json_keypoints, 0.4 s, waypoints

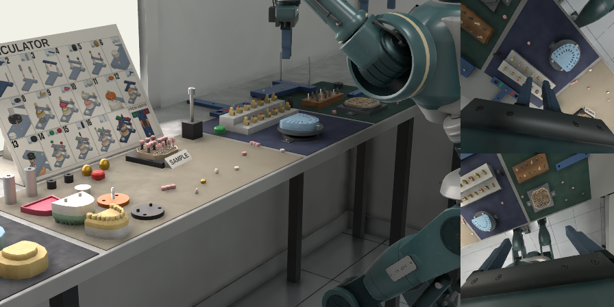R 325 -136 291, 0 0 -100, 0 -100 0, 110. L 427 100 188, 0 -1 -100, -58 82 0, 21. Base. Camera -822 1534 553, 67 -67 -31, -70 -71 0
{"right": {"points": [325.3, -135.6, 410.8, 325.4, -70.5, 290.9, 325.2, -200.5, 290.8]}, "left": {"points": [427.0, 100.3, 308.0, 415.3, 116.4, 187.9, 439.0, 82.9, 188.1]}, "base": [0.0, 0.0, 0.000]}

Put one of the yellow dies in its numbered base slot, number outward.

{"right": {"points": [325.3, -135.6, 410.8, 325.5, -70.5, 290.8, 325.2, -200.5, 290.8]}, "left": {"points": [466.8, 97.3, 271.4, 449.0, 106.4, 151.4, 484.9, 86.8, 151.5]}}
